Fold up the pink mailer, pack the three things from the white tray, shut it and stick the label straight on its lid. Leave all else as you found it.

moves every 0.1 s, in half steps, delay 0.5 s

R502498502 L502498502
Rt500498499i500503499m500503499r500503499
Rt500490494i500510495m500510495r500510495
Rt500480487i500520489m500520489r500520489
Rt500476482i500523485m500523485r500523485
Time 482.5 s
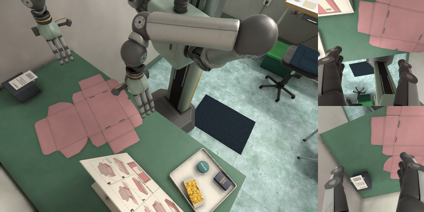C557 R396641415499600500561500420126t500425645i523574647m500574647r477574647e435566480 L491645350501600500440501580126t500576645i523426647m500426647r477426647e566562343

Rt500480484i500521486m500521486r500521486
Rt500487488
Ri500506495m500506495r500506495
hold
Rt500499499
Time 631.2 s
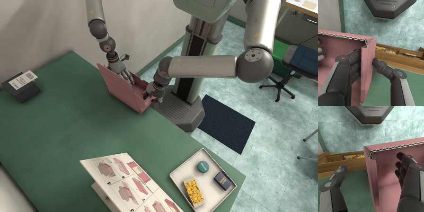C557 R461694417519597486577476441118t500432645i523567647m500568647r477568647e429593490 L507691384481597514579524443003t500510641i523489645m500489645r477488645e579585343

hold
R502498500 L502498500
R500494494 L500498494
R498490486 L498498484
R495482476500502500500 L495498472500502502500
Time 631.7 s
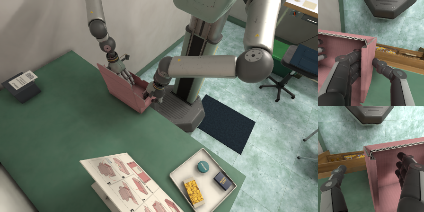C557 R461694417519597486577476441120t500430645i523568647m500568647r477568647e429593490 L507691384481597514579524443003t500510642i523489645m500489645r477488645e579585343

R495470468 L493498460
R493446456498502502500 L491498452500504500500e500490498
R487426444496502502500 L491500448e498486498
R497424454502508494500 L491500446500502502500
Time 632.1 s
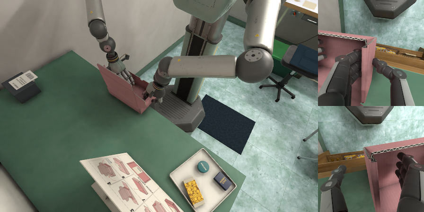C557 R461694416519597486577476441120t500430645i523568647m500568647r477568647e429592490 L507691384481597514579524443003t500510642i523489645m500489645r477489645e579585343

R507426456506518484500 L491498450500502502500
R519446458509530470500 L491496456500504502500
R529468457513542458500 L493498462
R535480463513546450500 L495500472
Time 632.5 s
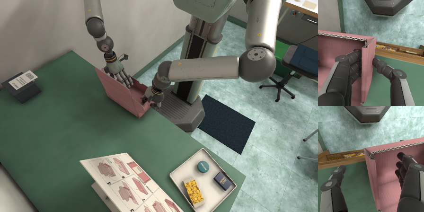C557 R459685408519597485575476439120t500430645i523568647m500568647r477568647e428588484 L504691374481597514578524442003t500510642i523489645m500489645r477489645e579583343

R537484471513546450500 L496502484
R537486477513546450500 L498502494
R540486479513546450500e508536512 L502502500
R541488475513546452500
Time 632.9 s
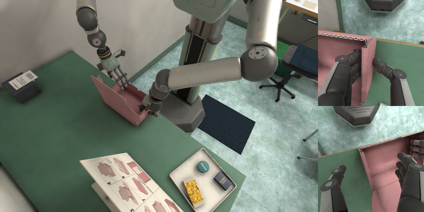C557 R462672398532594486558469425120t500430645i523568647m500568647r477568647e429587478 L502691363481597515576524440003t500510642i523489645m500489645r477489645e579582342

R543490467513546450500 L502500502
R545492461513546450500
R543494455513546452500
R547496451513546450500
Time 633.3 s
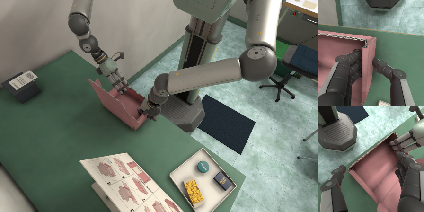C557 R470669392559578479515463408120t500430645i523568647m500568647r477568647e431594480 L501692360481597515576524440003t500510642i523489645m500489645r477489645e579583343

R551498449513544452500
R557510443509534464500 Lt500488495r500513493
R563522437505524476500
R555526445502512488500
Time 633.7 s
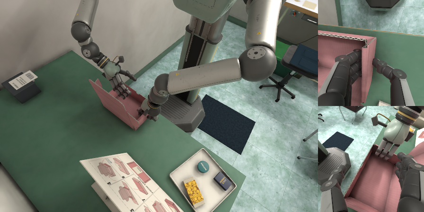C557 R480666383574556462471476407120t500430645i523568647m500568647r477568647e435607484 L502692360481597515576524440003t500510642i523489645m500489645r477489645e579583343

R545528457
R525520475500502502500
R514512492
hold
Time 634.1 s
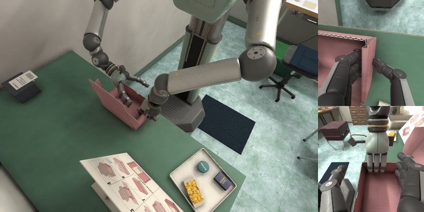C557 R491667371575536445442498419120t500430645i523568647m500568647r477568647e445621483 L502692360481597515576524440003t500510642i523489645m500489645r477489645e579583343

hold
hold
hold
R502498500 Lt500490496i500510496m500510495r500512494
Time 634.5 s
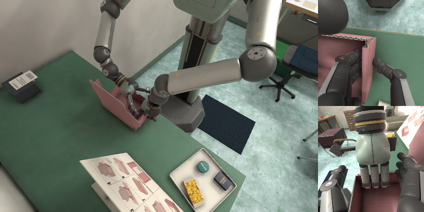C557 R499672362574534442439501421120t500430645i523568647m500568647r477568647e449624477 L502693360481597515576524440003t500510642i523489645m500489645r477489644e579583343

R504498500 L502500502t500495498i500507497m500508496r500510495
R506498498 Lt500497500i500506498m500507497r500508496
R508500498e500496490 L502500502t500498500i500505498m500505497r500507496
R506502498 Lt500499500i500504499m500504498r500505497
R502502500 Lt500499500i500503499r500504498
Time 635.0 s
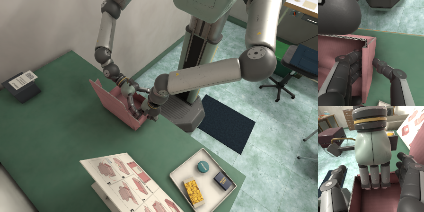C557 R499673362574534442438500421120t500430645i523568647m500568647r477568647e450625477 L502692360481597515576524440003t500510642i523489645m500489645r477489644e579583343

Lm500503498r500503498
Lt500500501i500503499m500503499
Lr500503499
Lt500499501i500504499m500505499r500504499
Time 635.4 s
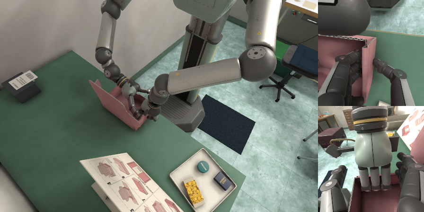C557 R500673362574534442438500421120t500430645i523568647m500568647r477568647e450624476 L502693360481597515576524440005t500511642i523489645m500489645r477489644e579583343

hold
R502500502
R502504502500500498500
R500510502502502498500
R500516502506502496500
R500522502508502496500
R500528502510502494500 L502502500500502500500
R500532504512502494500
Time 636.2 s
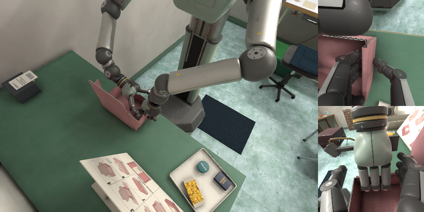C557 R500674361574534442438500421120t500430645i523568647m500568647r477568647e450625476 L502692360481597515576524440005t500512643i523489646m500489646r477489645e579583343

R500534506r500502500
R500534506514502496500r500503499 L500500502500500500500
Rr500504499
hold
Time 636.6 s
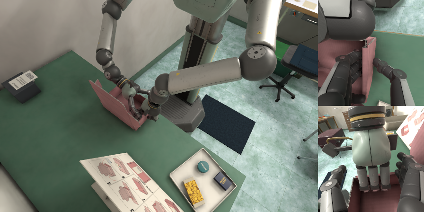C557 R500674361574533441438501422120t500430645i523568647m500568647r477567647e451625476 L502692360481597515576524440005t500512643i523488646m500489646r477489645e579583343

Rr500505499
Rr500506499 Li500503499m500503499r500503499
Rr500507499 Lt500499500i500501500m500501500r500501500
Lt500501500i500499500m500499500r500499500
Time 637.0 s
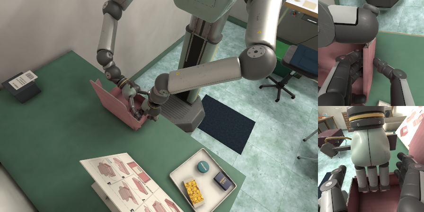C557 R500675360573532440437500423120t500430645i523568647m500568647r477565647e451625475 L502692360481597514576524440005t500512643i523488646m500489646r477489645e578583343

Rr500507499
Rr500508499 Lt500502500i500499500m500499500r500499500
Rr500508498 L500502500i500499500m500499500r500499500
Rr500508498 Lt500503500i500497500m500497500r500497500
Rr500508498 Lt500508501i500493500m500493500r500493501
Rr500507498 Lt500509501m500493500r500493501
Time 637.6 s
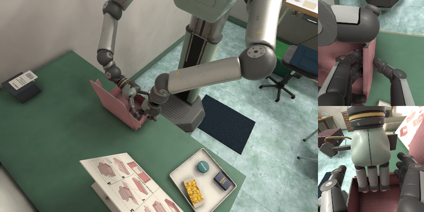C557 R500675361573532440437499423120t500430645i523568647m500568647r477566647e451626476 L502692360481597514576524440007t500513643i523488646m500488646r477488645e578583343

Lt500507501i500495500
Li500497500
Lr500498500
Lm500499500
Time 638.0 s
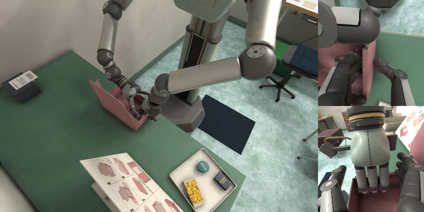C557 R500675360573532440437499423120t500430645i523568647m500568647r477568647e451626476 L502693360481597515576524440010t500514643i523486646m500487646r477487645e578583343

Rr500507497
hold
hold
hold
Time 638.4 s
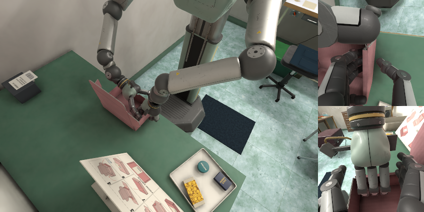C557 R500675361573532440437499422120t500430645i523568647m500568647r477568647e451626476 L502693360481597515576524440025t500522644i523479646m500480646r477480646e578583343

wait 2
R496526508
R498520508514500494500
R498510508510498498500r500505499
R498498508506498500500
R490486510504498498500
R486478514r500501500
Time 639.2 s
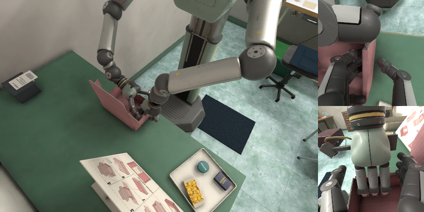C557 R500675361573533440437499422120t500430645i523568647m500568647r477569646e451626476 L502693360481597515576524440025t500523644i523479646m500479646r477479646e578583343

R486480514502500498500r500498501
R492488512r500495501
Rr500495501
R500498502
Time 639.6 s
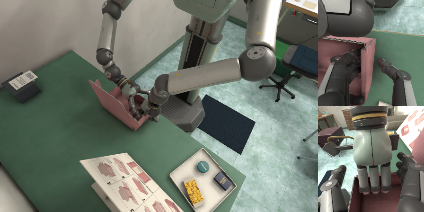C557 R500674362574534442438499421120t500430645i523568647m500568647r477573645e450625477 L502693360481597515576524440025t500523644i523479646m500479646r477479646e579583343

hold
hold
R498496506t500501500i500499500m500499500r500497501 Lt500503500i500497500m500497500r500497500
R492494514t500505500i500495500m500495500r500494501 L502498502t500506500i500494500m500494500r500494500
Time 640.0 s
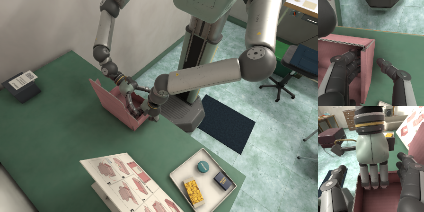C557 R497671364574534442438500421120t500430645i523568647m500568647r477570646e448624479 L502693360481597515576524440025t500523644i523479646m500479646r477479646e579583343

R481490526500498502500t500508500i500492500m500492500r500490500 L502492502t500509500i500491500m500491500r500491500
R473486535498494506500t500511500i500490500m500490500r500489500 L502480502t500511500i500489500m500489500r500489500
R463484539496480520500t500509500i500489500m500489500r500489500 L502456500t500512500i500488500m500488500r500488500
R457486541495466532500t500507500i500489500m500489500r500489500 L506432498t500513500i500488500m500488500r500488500e512458490
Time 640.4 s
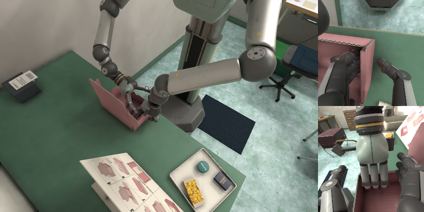C557 R497671364574534442438501421120t500430645i523568647m500568647r477568646e448623479 L502693360481597515576524440025t500523644i523479646m500479646r477479646e579583343

R455488539495460538500t500506500i500489500m500489500r500489500e457420459 L512418494t500513500i500488500m500488500r500488500e518448490
R459492539495458542500t500506500i500489500m500489500r500488500 L520414488e528448489
R459492535495458542500t500507500i500489500m500489500r500488500 L541426469498502498500
R461494535495460542500t500508500i500490500m500490500r500495500 L567448448496504498500
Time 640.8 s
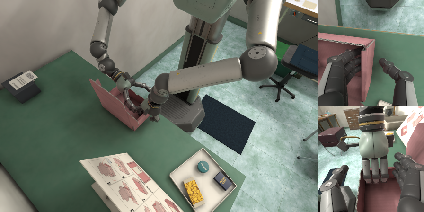C557 R492669370575537445441498419103t500439645i523559647m500559647r477558647e443619483 L502690360481597515576524439044t500531645i523470647m500470646r477470646e580581342

R461494535493460542500t500509500i500496500m500496500r500495500 L590468428492506498500
R461496535491460542500t500510500i500497500m500496500 L604484416490508496500
R459500533491460542500t500510500 L610492413490508496500e586478498
R459502533489460542500t500501500i500497500m500497500r500498500 L606492415490508496500
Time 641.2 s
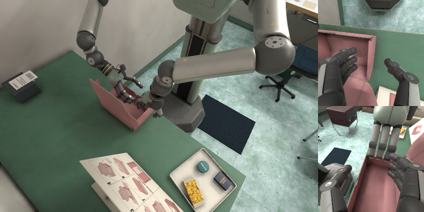C557 R482667378575557465470481406083t500445645i523546647m500546647r477545647e436602475 L505672357481597514576524439068t500544645i523457647m500457646r477457646e587569339

R457504533487460542500t500499500i500499500m500499500r500499500 L606494413490508496500
R457504535487462540500t500501500 L602496412490508496500
R457504535487462540500t500501500i500499500m500499500 L602498410488508496500
R455506533487462540500t500506499i500497499m500497499r500497499 L602498406488508496500e552492513
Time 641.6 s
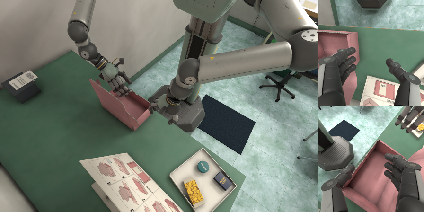C557 R472667386562576481507471405067t500454645i523540647m500539647r477539647e432590471 L525667341483598509573519434071t500545645i523456647m500456646r477456646e607564338

R457510529491462540500t500502500i500500499m500500499r500500499 L598500408488508494500e540492511
R457516525495464538500i500500499r500499500 L598502406488508494500e530498509
R464520515501470530500t500501500i500502500m500502500r500502500 L598508406490508494500
R476520503505480522500 L592514412490508496500
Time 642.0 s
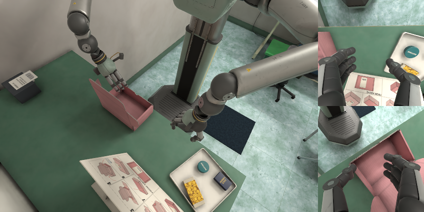C557 R462668393540591488544470415064t500456645i523538647m500538647r477538647e430583473 L548666322486599503569512429071t500545645i523456647m500456646r477456646e624563340

R486518498506488514500 L574538432
R492510498504494508500 L555558455496502498500
L533552475e486534496
R498500504500498500500 L518532488e490528496
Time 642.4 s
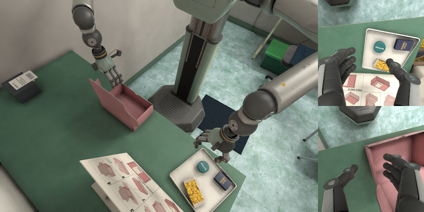C557 R453671398518598490570480431060t500459645i523537646m500537646r477537646e429580475 L567666304489599497565505425071t500545645i523456647m500456646r477456646e632562343

L508512498e492510500
L502502502
hold
hold
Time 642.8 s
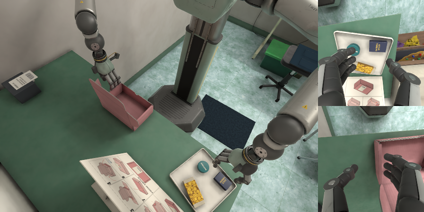C557 R449674398507600495578491439060t500460645i523538646m500538646r477538646e430579470 L584674288490599493562501422071t500545645i523456647m500456646r477456646e633566343

hold
hold
L498496504
hold
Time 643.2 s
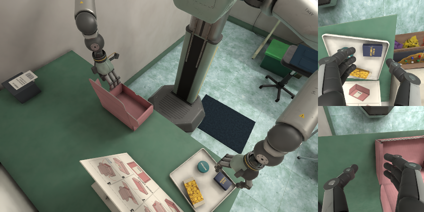C557 R449675398507600495579491439060t500460645i523538646m500538646r477538646e430579470 L586679286491599493562500422071t500545645i523456647m500456646r477456646e633569343

L498496504
hold
hold
hold
R498502502502502502500
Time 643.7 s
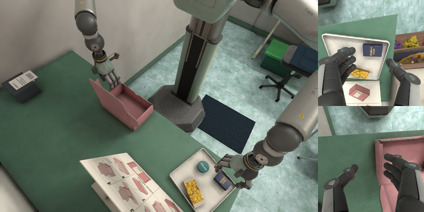C557 R449675398507600495579491439060t500460645i523538646m500538646r477538646e430579469 L586679286491599493562500422071t500545645i523456647m500456646r477456646e633569343

R496508500504502506500
R496514498504500508500
R496520498504500508500
R496524502
R498524504502502502500
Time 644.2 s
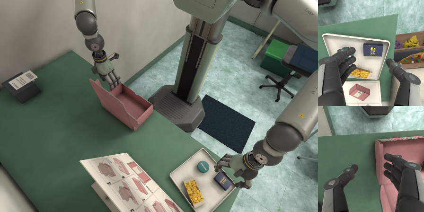C557 R448675398507600495579491439060t500460645i523538646m500538646r477538646e431579469 L586679286491599493562500422071t500545645i523456647m500456646r477456646e633569343

R498524506
R498528506r500499501
R498522504
R500508502
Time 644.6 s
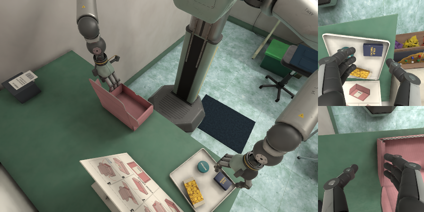C557 R448678397502600498579498439060t500460645i523538646m500538646r477538646e432580465 L586679286491599493562500422071t500545645i523456647m500456646r477456646e633569343

hold
hold
hold
hold
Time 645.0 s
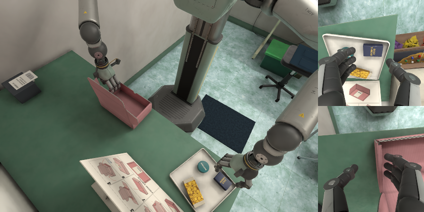C557 R447683398502600499578498438061t500460645i523538646m500538646r477539646e433583464 L586679286491599493562500422071t500545645i523456647m500456646r477456646e633569343

hold
hold
R502490502
R502478504
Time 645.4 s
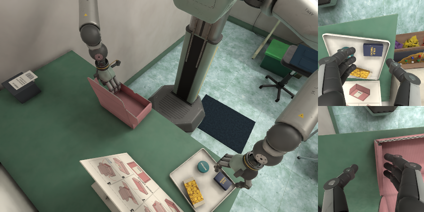C557 R447684398501600499578498438061t500460645i523538646m500538646r477538647e433583464 L586679286491599493562500422071t500545645i523456647m500456646r477456646e633569343

R504458506500504496500
R508448508500512488500e490470512
R512460512501528468500e489474522
R512478518503546450500e487500538
